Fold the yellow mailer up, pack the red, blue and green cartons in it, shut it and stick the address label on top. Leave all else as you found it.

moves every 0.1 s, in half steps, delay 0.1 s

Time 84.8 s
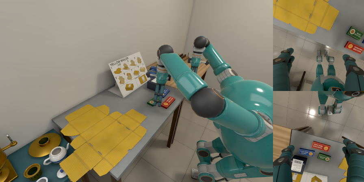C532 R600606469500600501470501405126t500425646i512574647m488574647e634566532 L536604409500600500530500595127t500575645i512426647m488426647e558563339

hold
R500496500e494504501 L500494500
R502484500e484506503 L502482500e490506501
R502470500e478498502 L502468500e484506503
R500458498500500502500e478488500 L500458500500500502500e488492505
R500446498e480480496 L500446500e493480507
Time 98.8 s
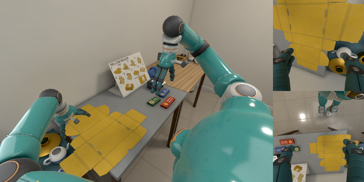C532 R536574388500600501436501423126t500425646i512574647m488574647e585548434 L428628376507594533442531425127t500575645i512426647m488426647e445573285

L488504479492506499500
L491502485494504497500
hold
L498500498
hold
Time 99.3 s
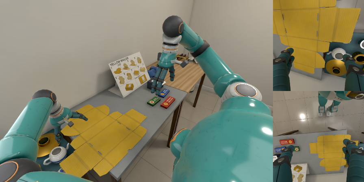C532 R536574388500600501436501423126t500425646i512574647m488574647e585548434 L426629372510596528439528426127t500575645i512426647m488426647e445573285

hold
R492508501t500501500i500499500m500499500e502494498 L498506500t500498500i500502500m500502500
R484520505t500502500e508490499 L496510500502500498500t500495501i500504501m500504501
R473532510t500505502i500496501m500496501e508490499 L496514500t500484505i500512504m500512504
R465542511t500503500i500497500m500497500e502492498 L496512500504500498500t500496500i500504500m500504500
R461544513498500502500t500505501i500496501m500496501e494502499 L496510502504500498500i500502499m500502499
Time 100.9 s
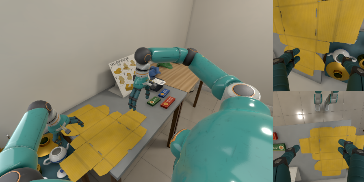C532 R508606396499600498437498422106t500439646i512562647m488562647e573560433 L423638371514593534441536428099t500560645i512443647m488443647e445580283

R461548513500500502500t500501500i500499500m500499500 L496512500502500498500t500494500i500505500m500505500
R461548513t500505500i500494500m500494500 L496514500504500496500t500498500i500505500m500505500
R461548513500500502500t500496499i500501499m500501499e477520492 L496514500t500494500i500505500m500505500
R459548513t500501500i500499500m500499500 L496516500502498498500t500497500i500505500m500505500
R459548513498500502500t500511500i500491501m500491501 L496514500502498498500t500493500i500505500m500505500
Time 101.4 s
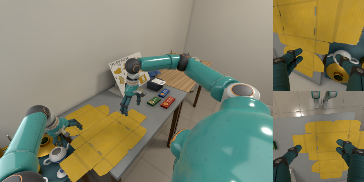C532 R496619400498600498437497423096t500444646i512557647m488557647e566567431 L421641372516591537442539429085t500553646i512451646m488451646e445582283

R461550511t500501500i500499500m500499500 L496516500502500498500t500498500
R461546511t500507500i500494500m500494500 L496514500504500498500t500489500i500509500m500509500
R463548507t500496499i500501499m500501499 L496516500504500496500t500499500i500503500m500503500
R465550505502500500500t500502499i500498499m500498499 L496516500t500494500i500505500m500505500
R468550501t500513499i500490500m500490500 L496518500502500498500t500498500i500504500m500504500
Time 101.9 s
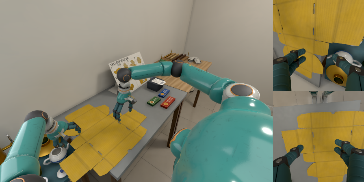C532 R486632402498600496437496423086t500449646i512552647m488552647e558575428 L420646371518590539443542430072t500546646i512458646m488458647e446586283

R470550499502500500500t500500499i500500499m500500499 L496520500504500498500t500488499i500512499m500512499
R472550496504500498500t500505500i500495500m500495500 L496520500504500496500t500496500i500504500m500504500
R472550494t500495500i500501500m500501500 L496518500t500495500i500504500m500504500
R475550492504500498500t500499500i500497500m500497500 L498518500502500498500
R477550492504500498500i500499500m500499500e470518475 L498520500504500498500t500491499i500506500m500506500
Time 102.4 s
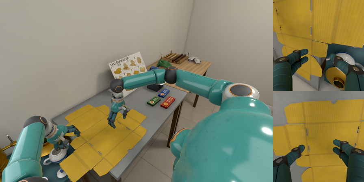C532 R478646401500600499437499423077t500453646i512547647m488547647e550582422 L420651371520588542444546431056t500538645i512465646m488465646e446589284

R478542494t500502500i500497500m500497500 L498520500504500496500t500495500i500504500m500504500
R484530497502500498500t500500499i500500499m500500499 L498518500t500498500i500501500m500501500
R492518497i500501500m500501500 L498512500t500489498i500509499m500509499
Rt500499500i500501500m500501500 Lt500499500i500501500m500500501
Li500499500m500499500
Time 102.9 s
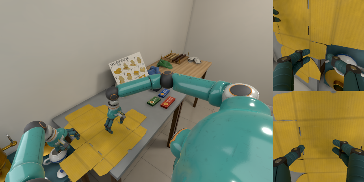C532 R474653400501600501437501423076t500453645i512546647m488546647e546585418 L419655372522587544445548432038t500528644i512473646m488473646e447592284

hold
R500502500 L500504500
R496516498 L500522502
R493532493 L503540506
R493540491 L511546515
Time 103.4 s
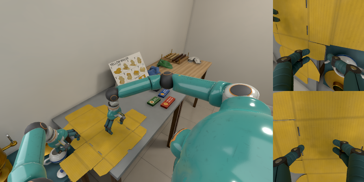C532 R474657399501600500437501423076t500453646i512546647m488546647e545587416 L419659372522587543445548432046t500532645i512469646m488469646e448594286

R496538496 L514536523502500500500
R498534498 L518512526
R500526500 L518484522e499486510
R502524502 L515464517e494474501
L509454515e490472497
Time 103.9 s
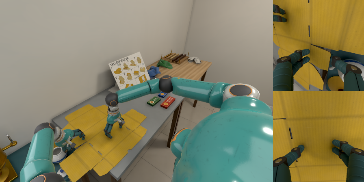C532 R473662398500600500437499422075t500453645i512544646m488545646e544590415 L424660377522587544445548432047t500533645i512469646m488469646e449594289

Ri500502501m500502501 L514448521498500500500
Ri500503501 L521446532496500502500
Rm500503501 L530454543494500505500
L540470552491502507500t500498500
Ri500504501m500504501 L543492556487502511500
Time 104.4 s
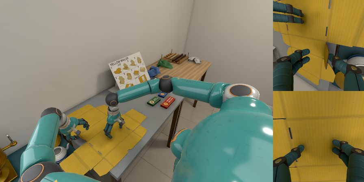C532 R473662398500600500437499422075t500453645i512544646m488544646e544590415 L431648386519590540443543430048t500533645i512469646m488469646e450587295

L541512558485500513500
L538532551483500515500t500498500
Ri500505501m500504501 L532546543483500515500t500498500
Rm500504501 L523552534487500511500
Rm500505501 L516548523489500509500
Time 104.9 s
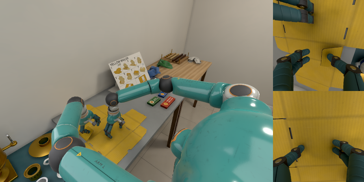C532 R473662398499600499437499422075t500453645i512545646m488545646e544590415 L441657398508596526439526425046t500532646i512469646m488469646e460588313

L507530513
Ri500505501
Rm500505501
hold
L500512504502500498500t500500501
Ri500506501 L500508502
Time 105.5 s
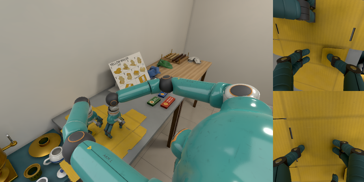C532 R473662398499600500437499422075t500454645i512545646m488545646e545591415 L441659399505597523438521424045t500531645i512469646m488469646e462589317

L494490496e485486487
Rt500499500 L487468489
Rm500506501 L474440476t500501500
Rt500498500i500506501 L467432463t500501500
L464432451502500496500
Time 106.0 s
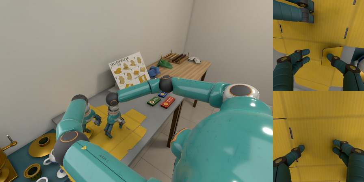C532 R473662398499600499437499422075t500454645i512546647m488546647e545590415 L438650395505597524438522425046t500532646i512469646m488469646e456582309

Rt500497501 L473446439503500494500
L496470427505500492500
Ri500506501 L519494419505502490500e461490398
L531506416505502488500e469494399
R502524500t500497500 L537510419505502488500e478498402
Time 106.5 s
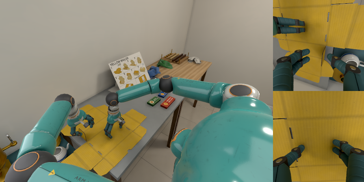C532 R473661398499600499437499422075t500454646i512545647m488545647e545590415 L438641376511595528439528426046t500532646i512469646m488469646e445577285

L537510419505502488500e484500404
Ri500507501 L537512419505502486500e492500407
L539516419505502486500
Rm500506500 L537520423505502488500
Ri500507500 L534540429505502486500
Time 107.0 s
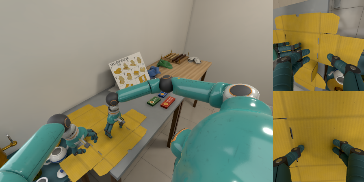C532 R473661398499600499437499422077t500452646i512546647m488546647e545590415 L449643354520592533441539429046t500532646i512469646m488469646e444578259

L531554438507502487500
Rt500499500i500504500m500503500 L524554452507502489500
Rt500504500i500498500m500497500 L517542467505502490500
Rt500508500i500495500m500494500 L508524483
Rt500510500i500494500m500493500 L502510496
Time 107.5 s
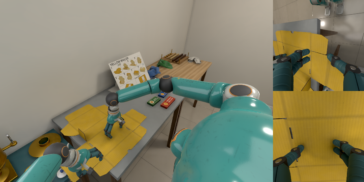C532 R473662398499600500437499422078t500451646i512545646m488547646e545590415 L457655341530588538445548432046t500532646i512469646m488469646e446582247

Rt500509499i500496500m500494500
Rt500506500i500498501m500496501
Rt500503500i500499501
Rt500501501i500500501m500498501
Rt500500501 L496502504
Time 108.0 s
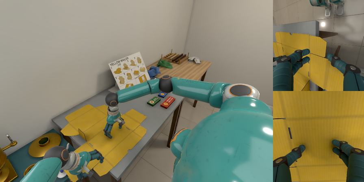C532 R473662398499600500437499422072t500456645i512544646m488546646e544590415 L457655340530588538445548432046t500532646i512469646m488469646e446582247

Rt500499500i500501500m500499500
L498502504
hold
hold
hold
Rt500498501i500502501 L500522504
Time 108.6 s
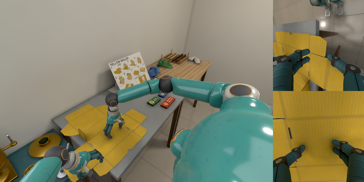C532 R473662398500600500437500422072t500456645i512544646m488546646e544590415 L457656341530588538445548432046t500532646i512469646m488469646e446583248

L503542506e499518514
Rm500500501 L513546515500502498500e498522522
Rt500498500 L518534526
L518508526
L514482521
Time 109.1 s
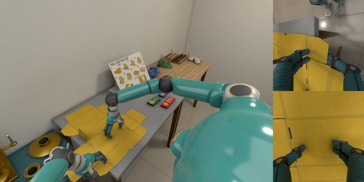C532 R473662398500600500437500422072t500456645i512544646m488546646e544590415 L460664345531587537444548433047t500532646i512469646m488469646e445587253

L511462517
L511454515t500499499
L516448521498500502500
L524450530496500504500
L532458543494500505500
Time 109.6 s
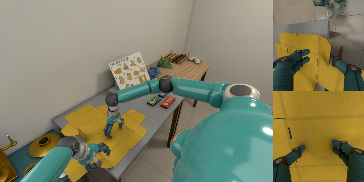C532 R473662398499600500437499422072t500455645i512544646m488546646e544590415 L465651350529588537444547432048t500533645i512469646m488469646e444582257

L540474552489500507500t500498499e494484568
L541496556487500509500e497492584
L543516556485500513500t500497500e504502593
L538536549483500513500e510512591
L532546543485500513500
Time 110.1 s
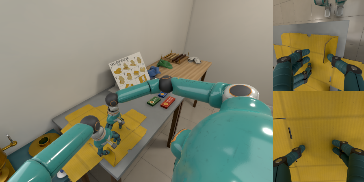C532 R473662398499600500437499422072t500456645i512544646m488546646e544590415 L476651364520595525440532427046t500532645i512469646m488469646e445581279

L524552530487500511500
L516546521489500509500
L507530511
L502512504t500500501
L500512502500500500500t500501501
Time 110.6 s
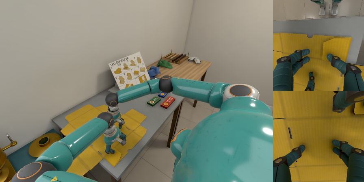C532 R473662398499600500437499422072t500456645i512544646m488546646e544591415 L479659369513598517438522425045t500531645i512469646m488469646e448585290

R504518504
R505500508
R507478515 L500508500t500504501i500498500m500498500
R506460525502500500500m500498500 L496488498
R507456533500500502500t500504497i500495497m500496498 L491466493t500508501i500496500m500496500
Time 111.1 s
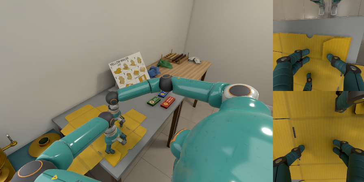C532 R474657401500600500437500422075t500454645i512546646m488546647e546588417 L479659369513598516438521424048t500532645i512468646m488468646e447584291

R509474535500500504500t500504500i500497500m500497500 L487448491t500507501
R509490535500500504500t500513498i500490500m500491500 L485444491498500502500t500507500i500496500m500496500
R509498535498500504500t500504494i500496494m500495493e519492516 L484448497494500503500t500503499i500496500m500496500
R507496537t500505499i500495499m500495499 L482454504492500505500t500502499i500495500m500495500
R507496537498502504500t500495498i500502496m500502496 L477472516492500505500i500495500m500496500
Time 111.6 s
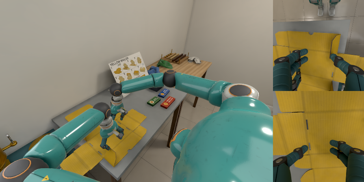C532 R476653411496600499437497422057t500463641i512537642m488537642e551585422 L475644367510598514438517424061t500540645i512463646m488462646e446576289

R509498535498502504500t500500494i500499493m500498493 L472488528492500505500t500503500i500495500m500495500
R509500537498500504500t500500494i500499493m500498493 L466504543491500507500t500503500i500496500m500496500e518494550
R507498537500500504500t500503493i500497493m500497493 L463518553491500509500t500504500i500496500m500496500e525500562
R507502539500500504500t500501497i500496494m500496494 L463528557491500509500t500504500i500496500m500496500
R505506541500500504500t500503496i500496495m500496495 L467538555491500507500t500504500i500496500m500496500
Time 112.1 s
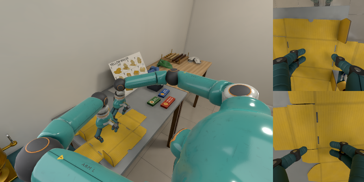C532 R477652421492600498437493423052t500464634i512534634m488534634e556585426 L465646379504600505437507423072t500545645i512457646m488457646e452575303

R502508544500500504500t500507496i500496497m500496497 L478558548491500507500t500504500i500496500m500496500
R500512548499500506500t500509497i500496499m500496499 L491576537493500507500t500503500m500497500
R495520554499500506500t500507498i500495499m500495499 L498572522496500506500
R493528558501500506500t500506500i500495500m500495500 L501558510498500504500
R491530553504500504500t500503500i500495500m500495500 L500542504m500499500
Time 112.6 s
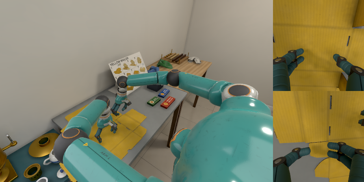C532 R476656434487599497437490423036t500474630i512527631m488527631e557588426 L462662387499600499437499423079t500549645i512453646m488453646e460585315

R492526545504502504500t500502499i500499499m500499499 L500534500
R494518526t500506497i500496498m500496498 L498530498i500498501
R497510512t500498500i500499500m500499500 Lm500498501
Rt500502499i500495499m500495499 Lm500497501
Rt500498501i500500501m500500501 L498530496i500496502
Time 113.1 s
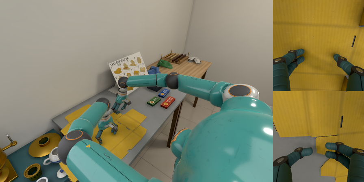C532 R476659440485599499437490423029t500476629i512523630m488523630e556590424 L462663388500600501436501423078t500549645i512454646m488454646e461586315

Rt500502500i500498500m500498500 Lt500500501m500496502
Rt500499501i500501501m500501501
R496500504 Li500495502m500495502
R494502505 Lm500495501
Li500494501
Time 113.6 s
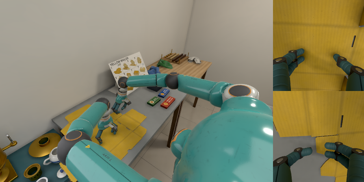C532 R475659441485599499437490423029t500476629i512522630m488522630e555590424 L462663388500600501436501423078t500549646i512454647m488454647e460586315

R496500504 Lm500494501
Li500493501
hold
R496508502 Lm500493501
R494520501 Lt500502500i500492500m500493500
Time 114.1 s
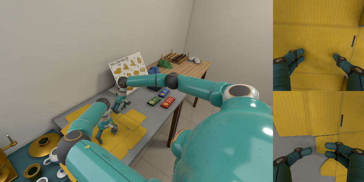C532 R475660441485599499437490423029t500476629i512523630m488522630e555590424 L462663388500600501436501423078t500548646i512454647m488453647e460586315

R494530499
R494534499500498498500 Lm500493500
R492528497 Lm500493500
R488514495 Li500492501
R487504493 Lt500503501m500492501
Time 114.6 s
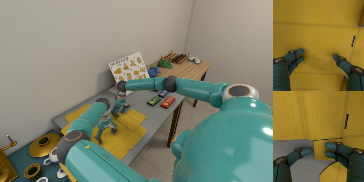C532 R474666439486599499437490423029t500476629i512522630m488522630e552594421 L462663388500600501436501423078t500548645i512453646m488453646e460586315

R487504489 Li500491501
R489500491498502502500i500502501 Lm500492500
R490494495491500507500 Lt500504500i500491500
R494488497487500511500
R494482499485500513500t500504499 Lt500504500i500490500
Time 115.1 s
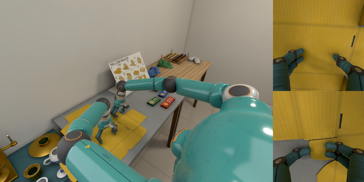C532 R472664438482598495437484424033t500473631i512523631m488522630e554594422 L462663388500600501437501423080t500548646i512454646m488450647e460586315

R494480497483500515500 Lt500504500
R492478497481500514500t500505498i500499500e523496516 Li500489500m500495500
R490476495481500514500t500506497e519494514 Lm500496500e507506507
R489474491481500516500t500507497
R494482497t500508497 Lt500504500i500488500m500497500
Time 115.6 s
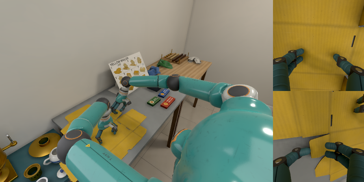C532 R472657437469593479440464428032t500473630i512523630m488522630e560593426 L462663388500600501436501423080t500549646i512453646m488450646e460585315

R509512513502498496500 Lt500504500
R514536521515500487500
R509546517520500482500t500500501 Li500488501m500498501
R500540504517500483500t500497502 Li500487501
R492522495511500491500t500496502 Lm500499501
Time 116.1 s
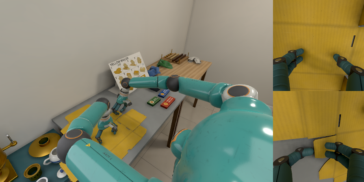C532 R474664440478597489438478425027t500479629i512523630m488522630e556594424 L462663388500600501436501423081t500549645i512453646m488450647e460585315

R489508493t500497501 Li500487500
R487504489502500498500 Lt500505500m500500501
R487498491500500500500 Lm500501500
R489488491494500505500 Li500486500
R491478493487500509500 Lt500499500i500499500
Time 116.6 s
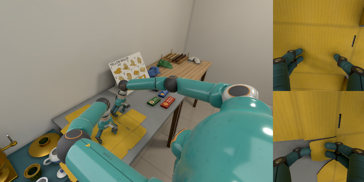C532 R472664438478597491438479425033t500473630i512522630m488522630e555594423 L462663388500600501436501423084t500551645i512449647m488451647e460585315

R489472491485500513500t500504499 Lt500493500i500507500m500503500
R485468489483500515500 L498530496t500488500i500511500m500506500
R481466484481498514500t500505498 Li500512500m500507500
R478466478481498514500t500506499 Li500510501m500506501
R472468472485500513500 Lt500492501i500508501m500504501
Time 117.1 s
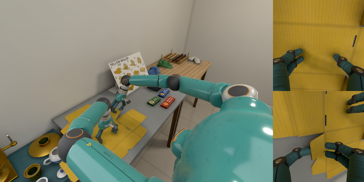C532 R469654434467591476442461429030t500476629i512522630m488522630e559593426 L463663388500600501436500423081t500549645i512450646m488452646e461585316

R467472465491500507500t500504500 Lt500495501i500506501m500502501
R461480459498500502500e475484488 Lt500496501i500505501m500502501
R458494454504500494500t500501500e462482479 Lt500498500m500501501
R454510450511500491500 Li500504501
R456530450515500487500t500499500 Lt500499500m500500501
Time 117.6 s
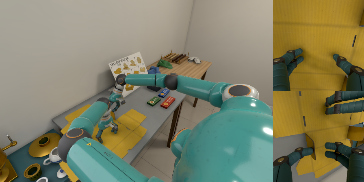C532 R459650422467592477442461429027t500479629i512522630m488522630e551591421 L463663388500600501436500423080t500548645i512450646m488452646e461585316

R461544459517500485500
R471552467515500487500
R478552478513500489500t500499500 Lt500500501i500503501
R485540489509500493500t500499500
R492522495t500498500
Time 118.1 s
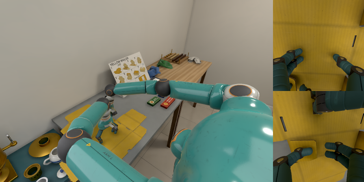C532 R453662414477597489438477425028t500477629i512522630m488522630e538593408 L463663388499600501436500423080t500548645i512450646m488452646e461585316

hold
Lt500499500i500504500
Rt500499501
hold
R501494506 Li500504501
